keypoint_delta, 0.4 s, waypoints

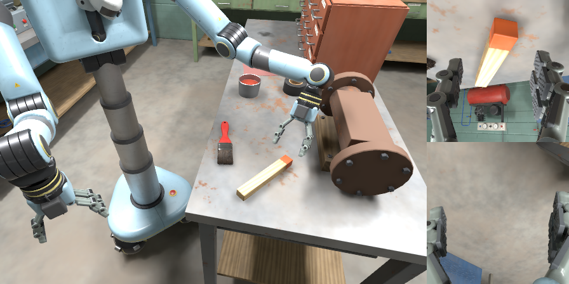R -315 516 276, 0 100 0, 84 0 55, 104. L 233 551 552, -32 86 -41, 79 0 -62, 75. Camera 1480, -1 69 72, 100 1 0

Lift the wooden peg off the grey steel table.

R500500500 L472548468
